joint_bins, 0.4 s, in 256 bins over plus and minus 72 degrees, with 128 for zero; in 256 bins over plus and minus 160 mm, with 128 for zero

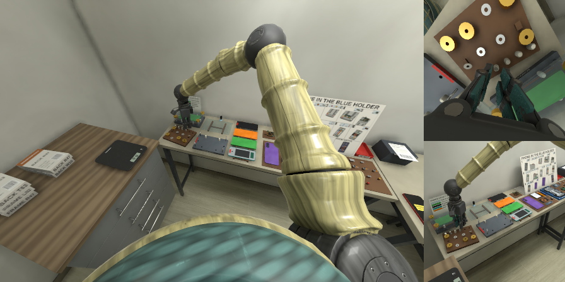R joints 115 15 35 80 131 54 -47, 875 -108 60, 0 0 -100, 100 -8 0, 20. Torso joints 666. Base. Head -19 46. Camera 126 -26 665, 66 -23 -72, -33 -95 0

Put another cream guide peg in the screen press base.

127 128 128 127 128 127 129 45 128 128 128 128 128 128
